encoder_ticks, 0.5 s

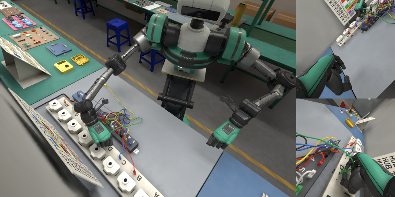R joints 57 36 -35 57 83 -73 -68, 623 -276 57, 11 0 -99, 40 92 5, 2, tips 18 33 107, 18 56 110, 7 45 62, -11 42 56, -22 42 51. L joints 51 67 -49 116 72 -60 5, 486 213 128, 1 1 -100, -80 60 0, 12, tips 17 -28 107, 18 -65 108, 6 -44 74, -10 -40 66, -21 -39 60. Torso joints 273. Base. Camera 915 -13 796, -65 -16 -74, -29 95 6
2697,2460,1646,2697,2990,1218,1273,2,18,33,107,18,56,110,7,45,62,-11,42,56,-22,42,51,2633,2814,1495,3365,2865,1371,2110,12,17,-28,107,18,-65,108,6,-44,74,-10,-40,66,-21,-39,60,273,0,0,2048

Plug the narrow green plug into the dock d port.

2688,2457,1647,2696,2989,1232,1258,0,21,57,92,24,33,92,7,45,62,-11,43,56,-22,42,51,2632,2813,1495,3365,2865,1371,2110,12,17,-27,106,18,-65,108,6,-44,73,-10,-40,65,-21,-39,60,273,0,0,2048
